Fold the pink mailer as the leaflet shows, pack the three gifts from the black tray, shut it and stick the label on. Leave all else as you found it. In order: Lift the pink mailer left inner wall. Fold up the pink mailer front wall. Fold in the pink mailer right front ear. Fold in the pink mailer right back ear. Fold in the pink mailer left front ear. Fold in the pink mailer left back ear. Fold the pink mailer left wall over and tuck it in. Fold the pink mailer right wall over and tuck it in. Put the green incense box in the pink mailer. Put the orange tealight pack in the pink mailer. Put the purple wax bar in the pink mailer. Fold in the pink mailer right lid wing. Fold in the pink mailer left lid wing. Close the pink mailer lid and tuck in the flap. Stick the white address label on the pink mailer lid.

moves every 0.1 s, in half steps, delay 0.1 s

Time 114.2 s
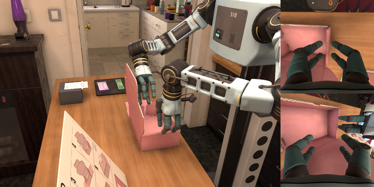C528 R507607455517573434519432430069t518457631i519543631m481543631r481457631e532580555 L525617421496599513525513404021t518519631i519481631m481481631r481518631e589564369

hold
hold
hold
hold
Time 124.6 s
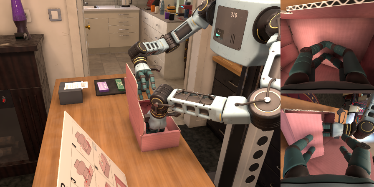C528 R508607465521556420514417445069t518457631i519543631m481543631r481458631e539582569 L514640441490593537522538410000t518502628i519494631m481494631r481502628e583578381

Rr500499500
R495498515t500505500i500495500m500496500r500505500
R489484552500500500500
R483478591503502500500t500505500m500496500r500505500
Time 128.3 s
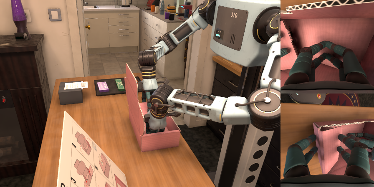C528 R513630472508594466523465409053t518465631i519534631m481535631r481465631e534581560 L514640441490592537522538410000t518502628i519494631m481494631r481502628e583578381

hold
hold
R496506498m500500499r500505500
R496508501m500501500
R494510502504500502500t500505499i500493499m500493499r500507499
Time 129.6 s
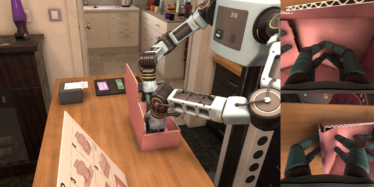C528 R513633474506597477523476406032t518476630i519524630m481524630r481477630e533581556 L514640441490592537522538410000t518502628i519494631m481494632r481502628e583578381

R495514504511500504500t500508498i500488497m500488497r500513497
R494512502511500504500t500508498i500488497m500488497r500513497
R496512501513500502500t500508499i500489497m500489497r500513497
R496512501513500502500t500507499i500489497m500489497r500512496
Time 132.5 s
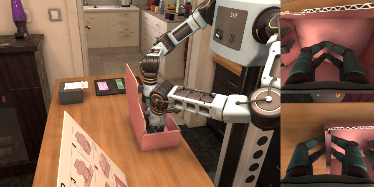C528 R512635477501600495524494403003t518490627i519509627m481509627r481490627e531580550 L514632443489591541522542412000t518503628i519494631m481494631r481503628e584576379

L446406572545500509500
L428418598549500511500
L422436612549500511500
L425472619543500511500
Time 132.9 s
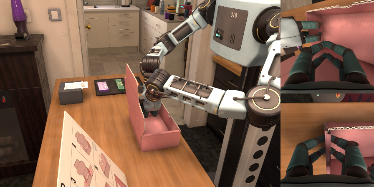C528 R512635476501600495524495403003t518490627i519509627m481509627r481490627e531580550 L506619455485579559519561423000t518503628i519494631m481494631r481503628e580576381

L436510615533500508500t500484491i500531478m500531478r500475483
L456536585t500490495i500523486m500523486r500483490
L475544545t500497499i500513493m500513493r500492496
L489544512504498502500t500503501i500504498m500504498r500501500
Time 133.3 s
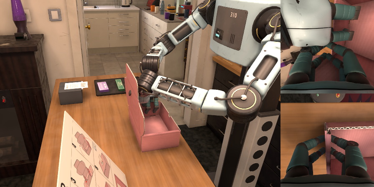C528 R512635476501600495524494403003t518490627i519509627m481509627r481490627e531580550 L497619473483567572516574435000t518504629i519494631m481494632r481504629e572582394

L496542495i500503498m500503498r500501500
L498536491t500502500
L498538491t500494496i500519489m500519489r500488493
Lt500487493i500533478m500533477r500478485
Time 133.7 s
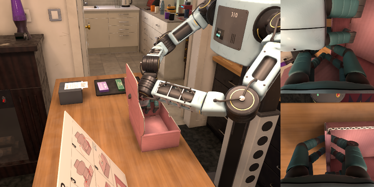C528 R512635476501600495524495403003t518490627i519509627m481509627r481490627e531580550 L497622473482566573516575436000t518500625i519490632m481490632r481499626e573583395

Rm500475485r500526485 L498530494t500485491i500540470m500540469r500475480
Lr500476482
hold
Lm500540469
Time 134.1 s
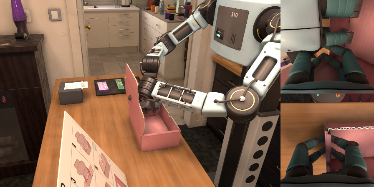C528 R512635476501600495524495403003t518490627i519509627m481509627r481490627e531580550 L497623472482566573516575436000t518497624i519491632m481491632r481497624e573583395

Lt500508507i500505500m500505499r500508507
Rt500510496i500482490m500481490r500519491
Rt500504499i500490496m500489495r500511496 Lt500508506i500506498m500506498r500508506
Rt500501500i500495498m500494497r500506498 Lt500500501i500525488m500525488r500495498
Rt500499501i500498500m500497499r500503500 Lt500491495i500538476m500539476r500482488
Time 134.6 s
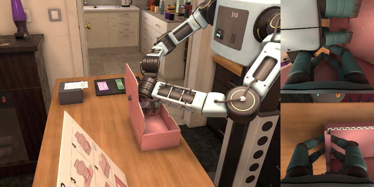C528 R512635476501600495524495403005t518489627i519509628m481510627r481489627e531580550 L497623472482566573516575436000t518496626i519488633m481488634r481496626e573583395

Rt500498501i500501500m500499500r500501501 Lt500486490i500545467m500545466r500476480
Rt500498501i500502501m500502501r500500501 Li500544467
Rt500498501i500504501m500503501r500499500 Lt500487491
Rt500501501i500500501r500503500
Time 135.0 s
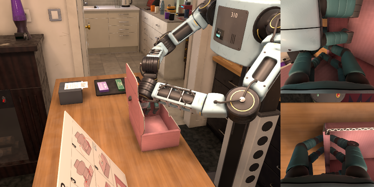C528 R512636476501600495524495403009t518486629i519511628m481511628r481487629e531580550 L497623472482566573516575436000t518495625i519489633m481489633r481495625e573583395

Rt500501501m500500501r500502500
Ri500499500m500500501
Ri500499500m500499501r500503500
Rt500501500
L497516500
L497498503
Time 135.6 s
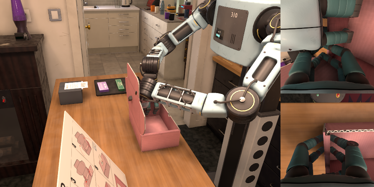C528 R512636476501600495524494403009t518486630i519511629m481512630r481487630e531580550 L497623472482566573516575436000t518496625i519489633m481489633r481495625e573583395

L495476504
Rt500501500 L499458493
Ri500499500 L507446471497500500500t500485490m500543467r500475480
L522456434485500497500
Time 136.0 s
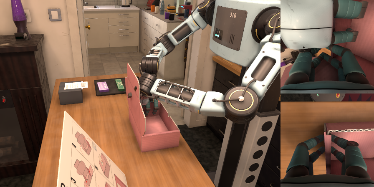C528 R512636476502600494524494403009t518487630i519511629m481512630r481488630e531580550 L496619472482567572517574435000t518497626i519491633m481490633r481496626e573583395

L539472404471500493500
L548486383458500488500e520450431
Ri500499500 L553492374453500488500
L554496370450500485500
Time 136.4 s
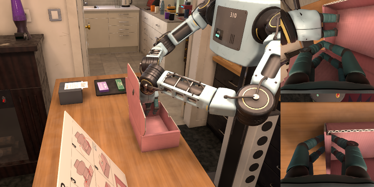C528 R512636476502600495524494403009t518487630i519511629m481512630r481488630e531580550 L503614458484578561519563425000t518497626i519491633m481490633r481496626e576577385

L554500370450502485500t500490493i500535476m500537475r500481486
L554504370450502485500t500496497i500527484m500528484r500489493
L554510370449502486500t500502500i500517491m500519490r500498498
L551524375450500485500t500507503i500507497m500509496r500507502
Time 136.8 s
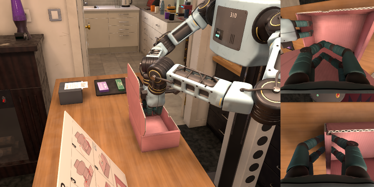C528 R512636476502600494524494403009t518487630i519512630m481512630r481488630e531580550 L513614434490593534523536409000t518500626i519491633m481490633r481498626e582568374

L547540386454500486500t500507503i500506497m500508497
L532546417468500490500i500505497m500507497r500505502
L518546453t500503501
L506540479492500497500i500504498
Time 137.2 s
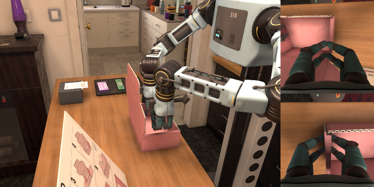C528 R512636476502600495524494403009t518487630i519512630m481512630r481488630e531580550 L519619420495599515524516404000t518506629i519493631m481493632r481506628e586565370

L501534492
L499524496
hold
hold
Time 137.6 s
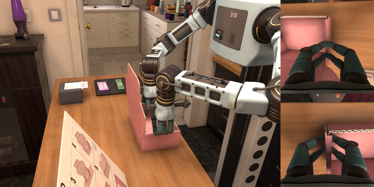C528 R512636476501600494524494403009t518487630i519512630m481512630r481488630e531580550 L520622419496599514524515404000t518507629i519494631m481494631r481507629e586566370

Rr500501500 Lt500499500r500498499
hold
Lm500503499
Rt500501500i500498500m500498500r500502500
hold
Rr500502499
hold
Rt500504498i500493497m500493497r500507497 L500508494t500501500i500501500m500501500r500500499
Rt500508496i500487494m500487494r500513494 L500494494502500499500t500509501i500492501m500492501r500508501
Rt500510496i500484493m500484493r500516493 L499480496506500500500t500516501i500483501m500483501r500516501
Ri500485493 L497466497511500504500t500516501i500482501m500481501r500517501
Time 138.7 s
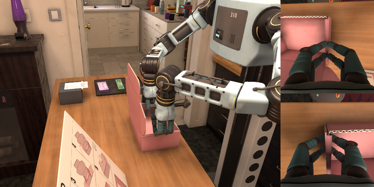C528 R512636476502600495524494403005t518489629i519510630m481510630r481489630e531580550 L520622419496599514524515404001t518509629i519493631m481493631r481509629e587566370

Rm500486493 L497462500515500503500m500487500r500512501
Rr500515493 L497466503517500504500t500504501i500494500m500494500
L498478501515500503500i500498500m500499500r500502501
Lt500499501r500500501
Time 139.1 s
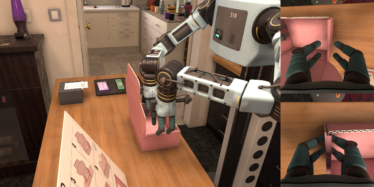C528 R512636476502600495524494403004t518489629i519510629m481510630r481490630e531580550 L520615420494597522524523406033t518525631i519476632m481475632r481525630e589563368

L497498497t500499500i500501500
Lt500499500r500499500
Lr500499500
Lt500499500m500501499r500498500
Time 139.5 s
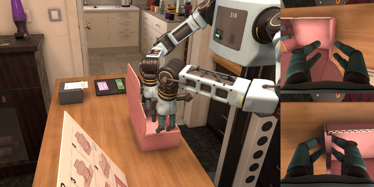C528 R512636476502600495524494403004t518489629i519510629m481510630r481490630e531580550 L520614420494597525524526406031t518524631i519476632m481476631r481524631e590563368

hold
Lr500499500
hold
R500502497 L499506496
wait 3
B500499500
R497504497 B502492500
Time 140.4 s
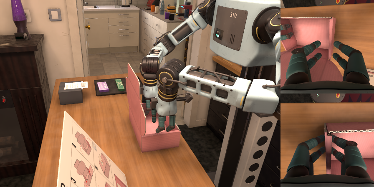C528 R512636476502600495524494403004t518489629i519510629m481510630r481490630e531580551 L520614420494597525524526406031t518523631i519476632m481477631r481523631e590563368

B505480501
B509465501
B512453501
B514445502
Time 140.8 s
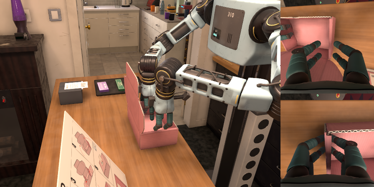C528 R508636485501600495524495403004t518489630i519510629m481510630r481490630e525580563 L515614428493596526524526407031t518523631i519476632m481477631r481523631e583563380

B515442502
B515444502
B513449501
B511459501
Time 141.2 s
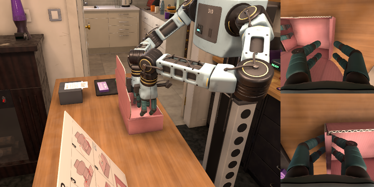C528 R495636507502600494525494403004t518489629i519510629m481510630r481490630e513580583 L503614450493597525525526407031t518523631i519476632m481477631r481523631e573563401

B508471501
B504486501
hold
hold
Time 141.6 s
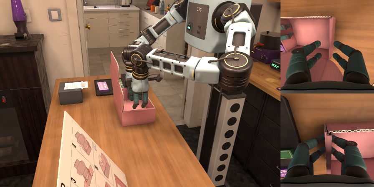C528 R490636516502600494525494403004t518489629i519510629m481510629r481490630e508580589 L498614459493597525525526407031t518523631i519476632m481477631r481523631e570563408

hold
hold
hold
hold
